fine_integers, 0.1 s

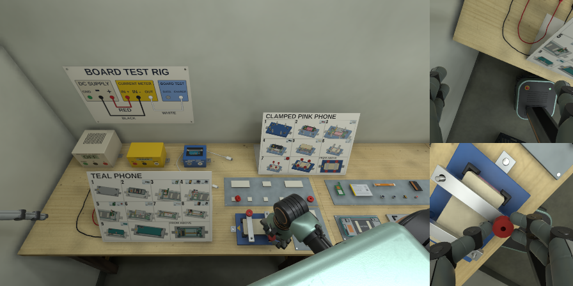R 264 -298 60, 0 0 -100, -93 -37 0, 22, tips 0 -20 145, 12 19 146, -12 19 146. L 466 408 309, 17 0 -98, 0 -100 0, 126, tips 0 75 145, 12 -74 147, -12 -74 147. Base. Head -20 49. Camera 125 -26 833, 62 -22 -76, -34 -94 0
26360,-29817,5950,-26022,17589,8,2180,0,-1998,14490,1152,1852,14621,-1152,1931,14615,46624,40822,30927,31279,-7,2757,12610,0,7514,14544,1152,-7408,14653,-1151,-7408,14653,0,0,0,-3474,8562

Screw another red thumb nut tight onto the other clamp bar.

26331,-29834,5892,-28691,12807,23,2185,0,-2031,14484,1151,1842,14604,-1152,1900,14593,46612,40836,30919,31271,-6,2752,12610,0,7515,14544,1152,-7410,14652,-1151,-7410,14652,-1,-18,1,-3452,8573
